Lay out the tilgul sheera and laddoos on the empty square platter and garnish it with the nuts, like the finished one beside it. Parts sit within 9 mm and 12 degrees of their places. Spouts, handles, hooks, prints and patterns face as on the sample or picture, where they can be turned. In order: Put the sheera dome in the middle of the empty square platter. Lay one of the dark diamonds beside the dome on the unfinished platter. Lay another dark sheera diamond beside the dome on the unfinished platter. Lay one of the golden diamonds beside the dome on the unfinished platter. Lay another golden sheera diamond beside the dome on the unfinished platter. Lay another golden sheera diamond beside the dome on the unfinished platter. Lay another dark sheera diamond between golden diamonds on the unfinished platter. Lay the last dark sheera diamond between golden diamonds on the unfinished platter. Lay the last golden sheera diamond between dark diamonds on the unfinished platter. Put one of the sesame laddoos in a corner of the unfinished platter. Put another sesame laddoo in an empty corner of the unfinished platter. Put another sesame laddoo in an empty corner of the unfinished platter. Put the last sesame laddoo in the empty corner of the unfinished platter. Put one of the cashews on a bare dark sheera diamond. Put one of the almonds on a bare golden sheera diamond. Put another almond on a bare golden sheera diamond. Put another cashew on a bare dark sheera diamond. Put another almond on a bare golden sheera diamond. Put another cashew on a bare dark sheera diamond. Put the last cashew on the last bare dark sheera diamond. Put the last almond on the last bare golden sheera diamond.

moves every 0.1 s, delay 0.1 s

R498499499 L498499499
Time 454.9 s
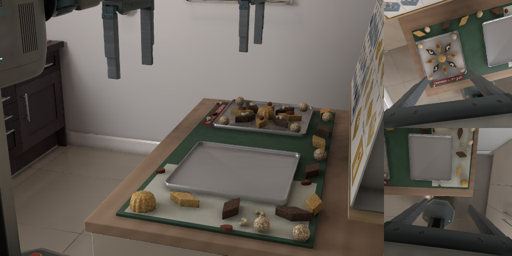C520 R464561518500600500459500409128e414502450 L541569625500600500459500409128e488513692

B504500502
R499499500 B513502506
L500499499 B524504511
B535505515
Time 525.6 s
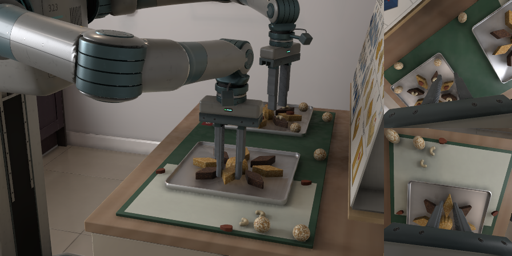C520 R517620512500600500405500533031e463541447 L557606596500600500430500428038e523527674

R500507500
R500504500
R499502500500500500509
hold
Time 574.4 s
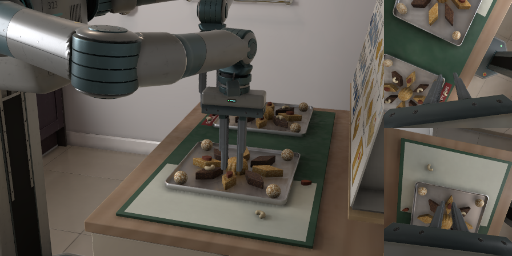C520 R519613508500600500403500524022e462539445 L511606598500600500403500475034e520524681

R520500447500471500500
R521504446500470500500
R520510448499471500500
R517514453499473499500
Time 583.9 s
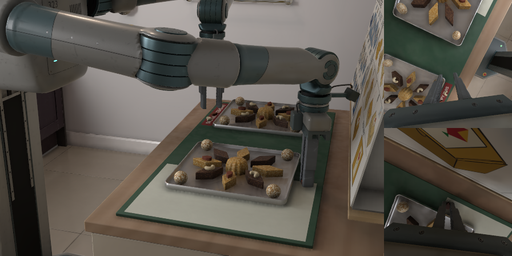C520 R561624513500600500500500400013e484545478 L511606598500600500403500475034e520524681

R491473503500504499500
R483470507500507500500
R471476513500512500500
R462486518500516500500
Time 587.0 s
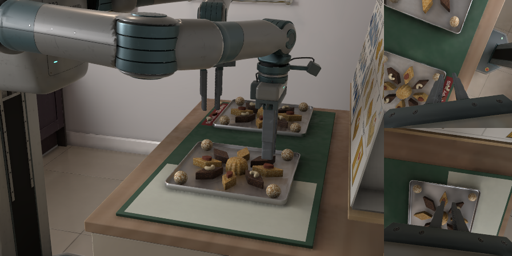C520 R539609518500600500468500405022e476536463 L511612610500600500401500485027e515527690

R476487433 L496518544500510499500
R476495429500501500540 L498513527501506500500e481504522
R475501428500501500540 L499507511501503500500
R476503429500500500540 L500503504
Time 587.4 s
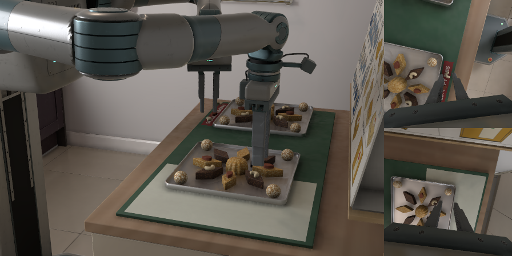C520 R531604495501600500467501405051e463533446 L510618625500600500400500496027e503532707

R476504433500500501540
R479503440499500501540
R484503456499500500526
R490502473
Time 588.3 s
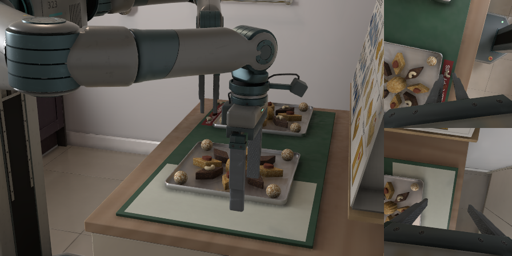C520 R521606467500600500468500405128e443534430 L510619625500600500400500497027e503532707

hold
L499503498500501500500
R499499500 L499507497500502500500
L499512497500502500500
L499513499
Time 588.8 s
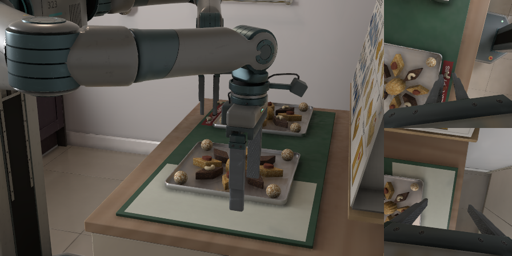C520 R521606467500600500468500405128e443534430 L510620624500600500400500498027e503532707

L499511500
L499507500
L499503500
hold
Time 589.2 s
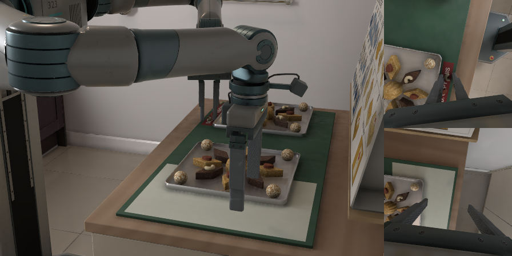C520 R521606467500600500468500405128e443534430 L510624624500600500400500499027e504534706

hold
L499499500500500500497
L499500500
L499500500500500500497
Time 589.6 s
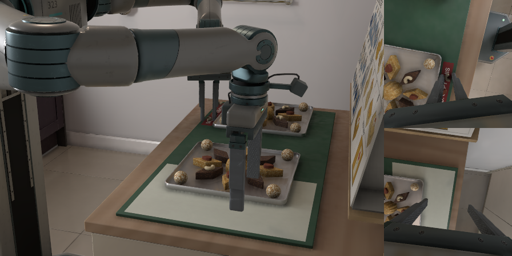C520 R521606467500600500468500405128e443534430 L510624624500600500400500499024e504535706

hold
L499499500500500500497
hold
L499499500500500500497
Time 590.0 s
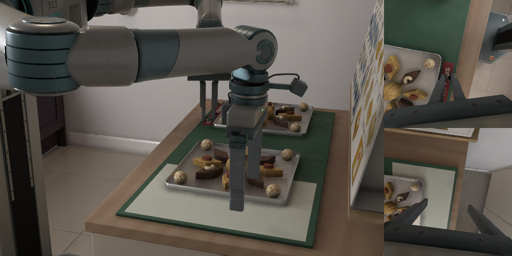C520 R521606467500600500468500405128e443534430 L510625624500600500400500499019e504535706

hold
hold
hold
L499491500
L499482498500502500500
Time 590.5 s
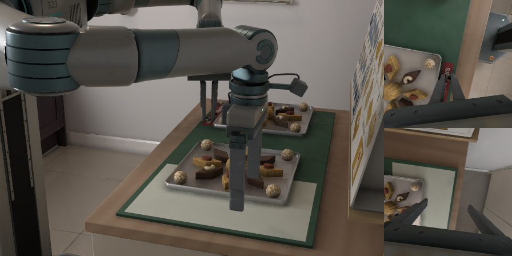C520 R521606467500600500468500405128e443534430 L510625624500600500400500499017e504535706

L500472491500509500500
L501469482500518499500
L502476468500531500500e525483470
L502486457500542500500
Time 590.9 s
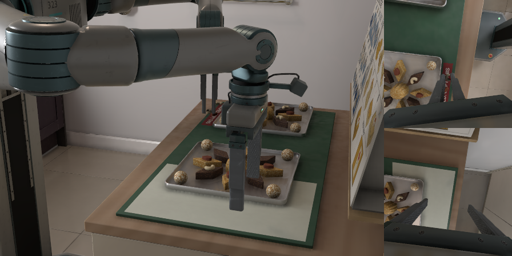C520 R521606467500600500468500405128e443534430 L510617622500600500400500509017e505531704

L503494450500549500500
L503498448500551500500
L503499447500552500500
L503499447500552500500e528496444
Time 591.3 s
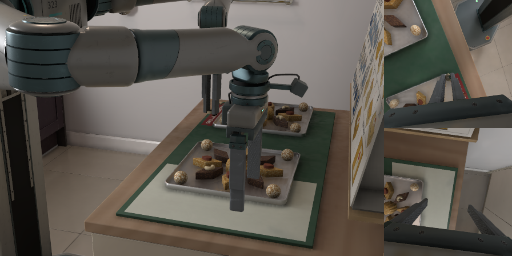C520 R521606467500600500468500405128e443534430 L512613605500600500421500561017e517527688

Re503498501 L503499447499553500500e524495444
L503499448499553500500
L503498448499553500500
L502500448499552499500
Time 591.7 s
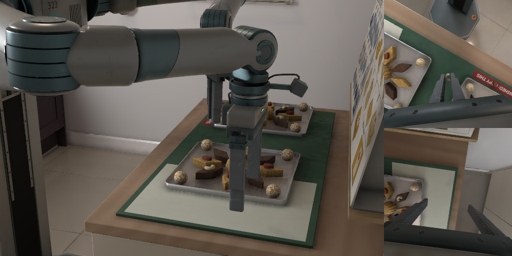C520 R521606467500600500468500405128e443533430 L513613586500600501475499597017e526525667

L503499447499552499500
L503499447499552500500e509499447
L503498448499553500500e506499448
L503499449499552500500e504501450
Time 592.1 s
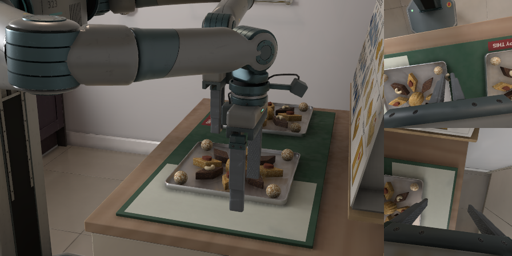C520 R521606466500600500468500405128e443533430 L514613566500600501539500592017e530525647

L503500455499546499500e501503454
L503501463499538499500
L501505477499525499500
L500505488500514500500
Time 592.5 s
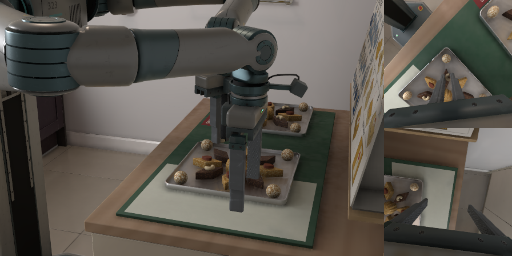C520 R521607466500600500468500405128e443534430 L515614549500600500584500555017e531526630

hold
L500502500
L500500501499500500500
hold
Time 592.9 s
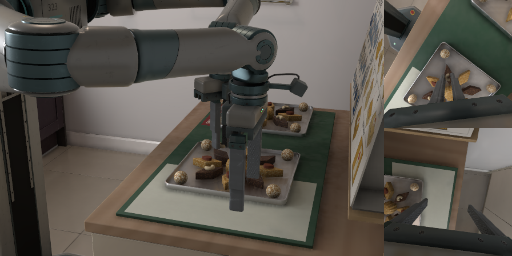C520 R521606466500600500468500405128e443534430 L515615546500600501590500544017e531527627

hold
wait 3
L499499502
hold
hold
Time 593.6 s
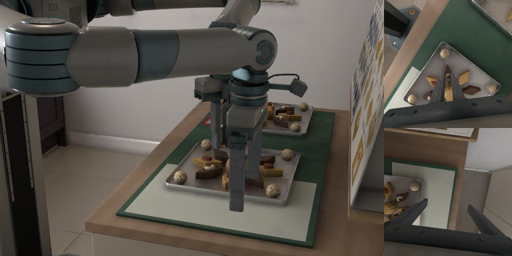C520 R521606466500600500468500405128e443534430 L515615546500600500590500544017e531527627

hold
L500504501
L500508500
L500510500
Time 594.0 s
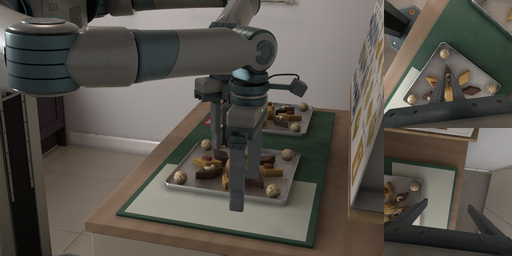C520 R521606466500600500468500405128e443534430 L515616546500600500590500544017e531527627

L499508500
L499505501
L499502501500500500509
hold
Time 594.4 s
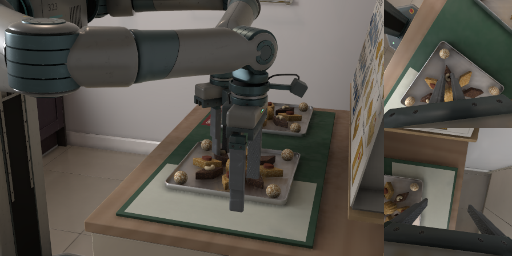C520 R521606466500600500468500405128e443534430 L515619546500600500590500544017e531530627

hold
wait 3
L499492501
L500485503
L500479513500497499500
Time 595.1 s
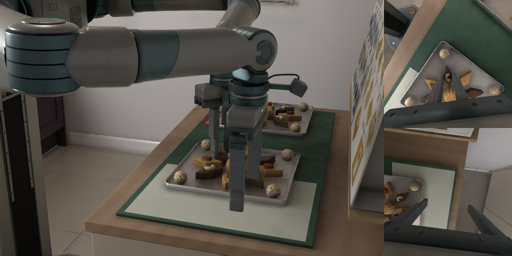C520 R521606466500600500468500405128e443534430 L515619546500600500590500544026e531530627

L500480525500495500500
L500486543500491500500
L501492558500489500506e497494556
L502497567500487500500e493495564
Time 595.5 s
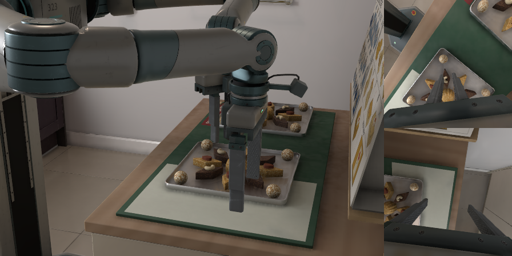C520 R521606466500600500468500405128e443534430 L515612553500600500587500549026e531525635

L502499570500486500500e489497569
L501500571500486500500e484499570
L501499571500486500500
L501500571501486501500
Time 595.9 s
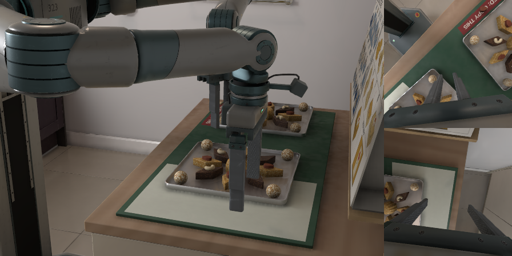C520 R521606466500600500468500405128e443534430 L517611578501600499578500563032e528524660

L501499570501486501500
L501500570501486500500
L501500570501486500500e461504566
L501502570501486500500e457505562
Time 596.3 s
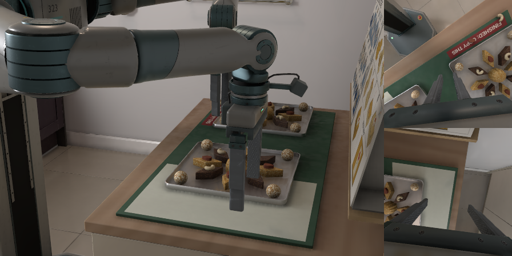C520 R521606467500600500468500405128e443534430 L518612603500600499565500576032e517525687

L501503570501486500500e452507561
L501506570501486500500e449512556
L502507570500486500500e445512552
L501509570500486500500e444513546
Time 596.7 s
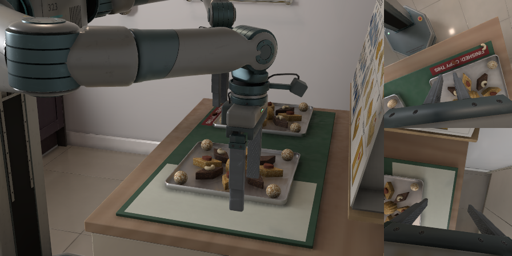C520 R521606467500600500468500405128e443534430 L519613629500600500551500586032e500528710

L501509569501486500500e444511541
L501509566501487500500
L501508559501489500500
L501506543501492500500
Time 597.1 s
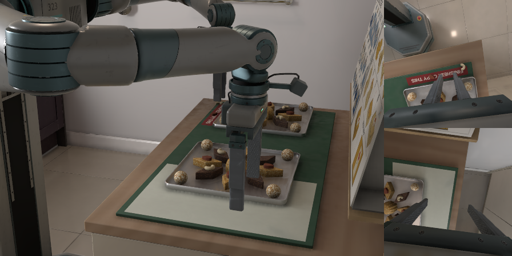C520 R521606467500600500468500405128e443534430 L520616654500600499535501594032e479532727

L500504526501495500500
L499501512
L499500504
hold
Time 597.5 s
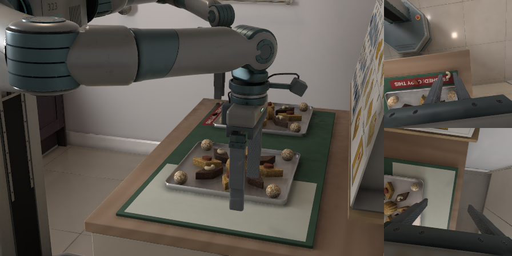C520 R521606467500600500468500405128e443534430 L521619666500600500528500596032e470535732

hold
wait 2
L499498498
L499498497
hold
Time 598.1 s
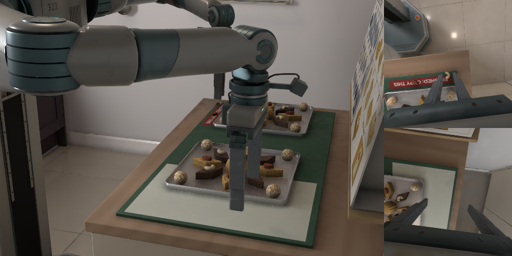C520 R521606467500600500468500405128e443534430 L521619666500600500528500596032e469535732

hold
hold
L498505500
L498511500500501500500
L499514500
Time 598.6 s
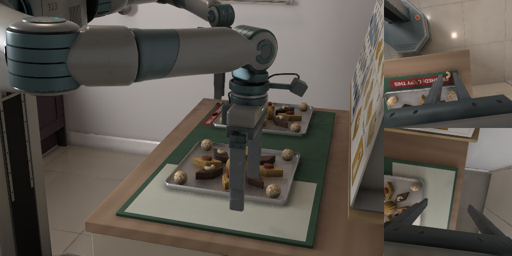C520 R521606467500600500468500405128e443534430 L521619665500600500528500596032e470534732

L500512500
L499508500
L499505500500500499497
hold
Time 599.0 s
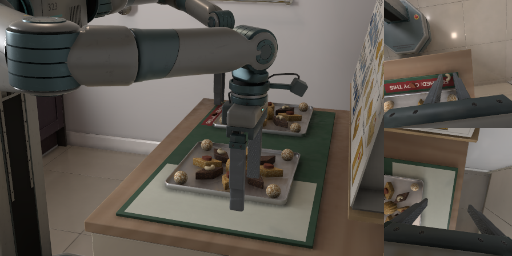C520 R521606467500600500468500405128e443534430 L521624666499600500529500596032e471535731

L499501500500500500497
hold
L499499499500500500497
L499499499
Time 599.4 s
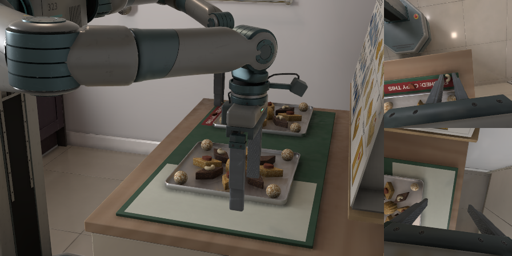C520 R521606467500600500468500405128e443534430 L521625666500600500528500596026e471535731

L499499499500500499497
L499499500
L499499500500500500497
hold
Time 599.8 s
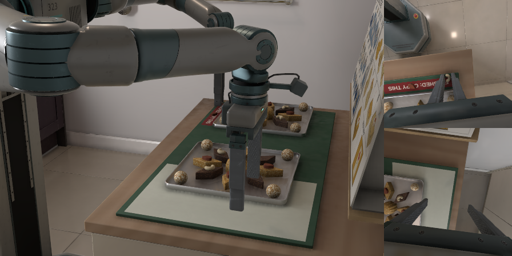C520 R521606467500600500468500405128e443534430 L521625666500600500529500596020e471535731

L499497499500500500497
L500490495
L501482488500498500500
L504473471500495500500
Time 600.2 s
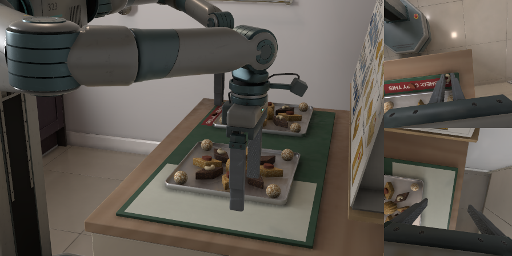C520 R521606467500600500468500405128e443534430 L521624665500600500528500596017e471535731

L507470454500492500500
L509475440500490500500e554485467
L510485433500489500500e562483457
L510493431500489500500
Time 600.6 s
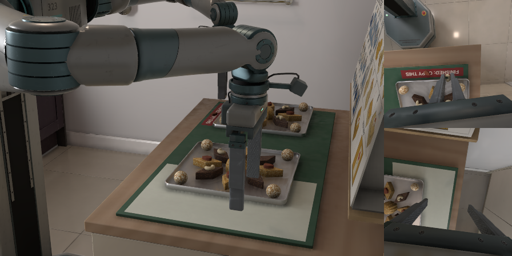C520 R521606467500600500468500405128e443534430 L523615651500600500520500598017e482532725

L510498430500488500500
L510499430500488500500
L510499429499488500500
L510499430499488500500e547494437
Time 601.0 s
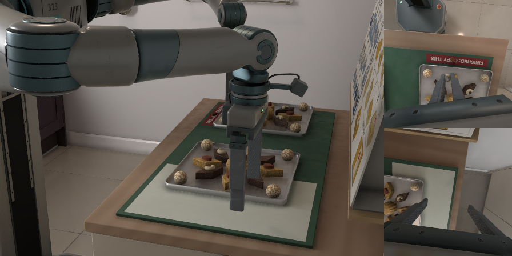C520 R521606467500600500468500405128e443534430 L527613626500600501506499600017e504528706

L510498430499488500500
L511498430500488499500
L510499429499488499500
L510500430499488499500e528501433
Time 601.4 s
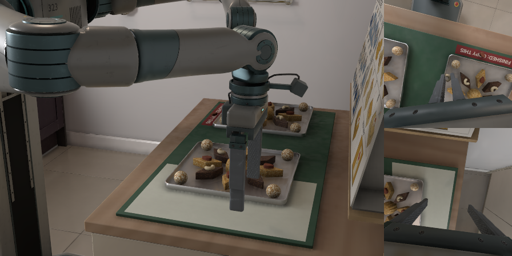C520 R521606467500600500468500405128e443534430 L531613600500600501491499600017e520526682

L510501430499488500500e524502430
L511501431499488500500e519501431
L511502431499488499500
L511502431500488499500
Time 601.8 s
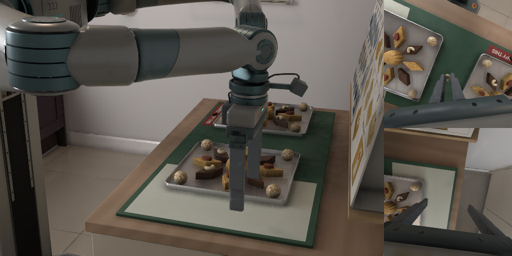C520 R521606467500600500468500405128e443534430 L534613575499600500475499597017e528526657

L511501431500489499500
L509502435499489499500
L508502442499490499500e499506443
L506501458499493499500
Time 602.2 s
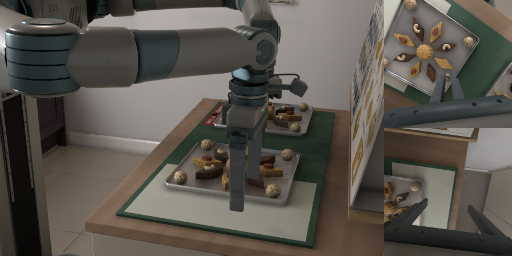C520 R521606466500600500468500405128e443534430 L538615550499600501462499592017e531528632

L504500474499496499500
L502500489499498499500
hold
hold
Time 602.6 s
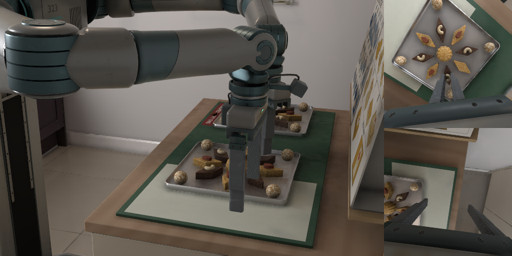C520 R521606466500600500468500405128e443534430 L539615537500600501455499589017e530529620

hold
hold
hold
L500499502
L500499503
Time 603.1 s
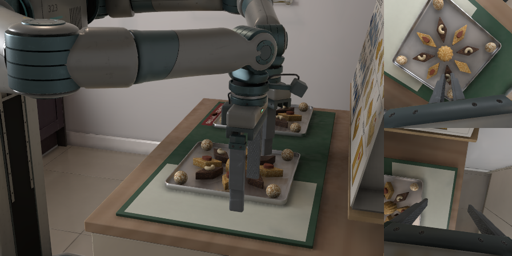C520 R521606466500600500468500405128e443534430 L540615537500600500455500589017e530529620

L500499503
hold
hold
hold
L499504501
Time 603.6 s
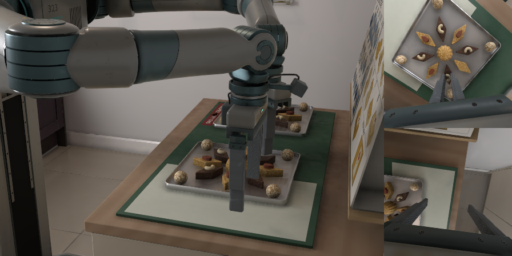C520 R521606466500600500468500405128e443534430 L540615538500600500455500589017e530529621

L499508501500499500500
L499510501
L500508501e500505496
L500505501e500503496
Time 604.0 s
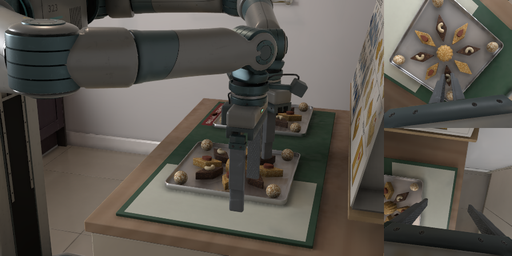C520 R521606466500600500468500405128e443534430 L540618538500600500454500589017e530531620

L499502501500500500509e500502497
Re503500501 Le500502498
hold
hold
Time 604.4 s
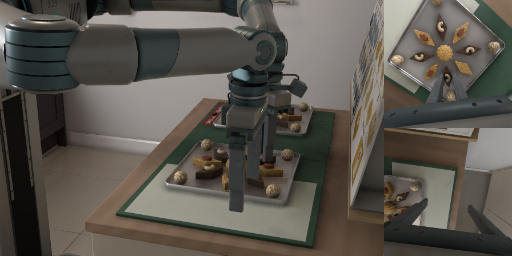C520 R521606466500600500468500405128e443533430 L540619538500600500454500589026e530531620

hold
hold
L499492501
L499485502
L498479507
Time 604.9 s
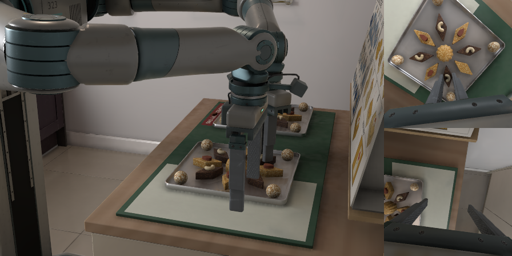C520 R521606466501600500468500405128e443533430 L540619538500600500454500589026e530530620

L496479516
L491485533500499500500
L486492548500499500497
L483498561500498500500e500495557
